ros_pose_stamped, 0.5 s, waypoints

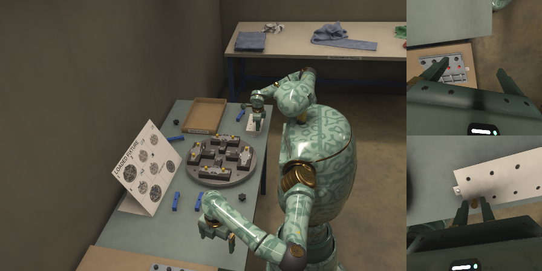R 312 -507 862, -2 0 -100, 0 -100 0, 28. L 341 451 1045, 0 0 -100, -94 34 0, 110. Base. Camera 105 1190 2126, 25 -76 -61, -97 -24 -9
right_pose: {position: {x: 0.3125, y: -0.5066, z: 0.8621}, orientation: {x: 1.000, y: -0.001, z: -0.008, w: 0.002}}
right_gripper: {position: 0.0276}
left_pose: {position: {x: 0.3408, y: 0.4506, z: 1.0454}, orientation: {x: -0.573, y: 0.820, z: 0.000, w: 0.002}}
left_gripper: {position: 0.1100}
base: {forward: 0.0000, left: 0.0000, turn_left: 0.000}

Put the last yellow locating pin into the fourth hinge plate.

right_pose: {position: {x: 0.3129, y: -0.5072, z: 0.8637}, orientation: {x: 1.000, y: -0.001, z: -0.005, w: 0.001}}
right_gripper: {position: 0.0000}
left_pose: {position: {x: 0.3406, y: 0.4510, z: 1.0452}, orientation: {x: -0.573, y: 0.820, z: 0.000, w: 0.002}}
base: {forward: 0.0001, left: 0.0006, turn_left: -0.001}
